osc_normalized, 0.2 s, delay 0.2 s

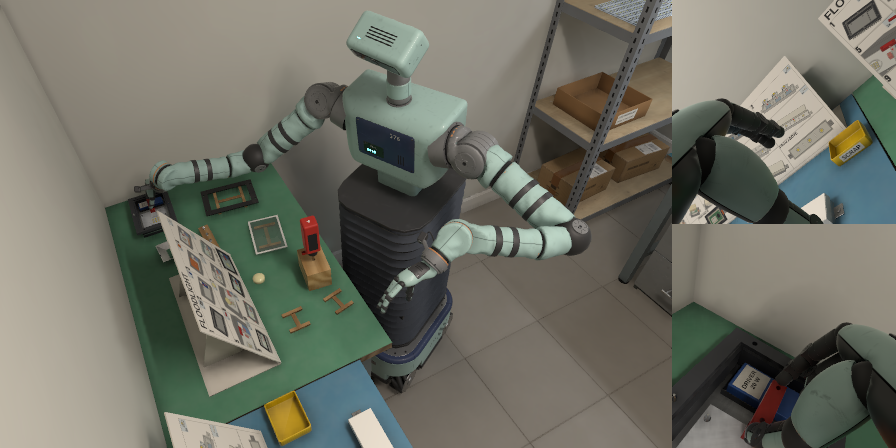R 485 -676 52, 32 -20 -93, -47 -88 3, 24, tips 13 13 104, 13 61 105, 6 37 56. L 463 266 210, 44 -12 -89, -86 23 -45, 81, tips 13 10 103, 18 -89 104, 3 -89 105. Base. Camera 1069 595 1165, -54 -44 -71, -60 80 -4

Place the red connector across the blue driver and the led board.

[-0.004, 0.001, -0.020, 0.004, 0.009, -0.007, 0.79, 0.000, 0.000, 0.000, 0.000, 0.000, 0.000, 0.000, 0.000, 0.000, 0.000, 0.000, 0.000, 0.000, 0.000, 0.000, -1.00, 0.000, 0.000, 0.000, 0.000, 0.000, 0.000, 0.000, 0.000, 0.000, 0.000, 0.000, 0.000]
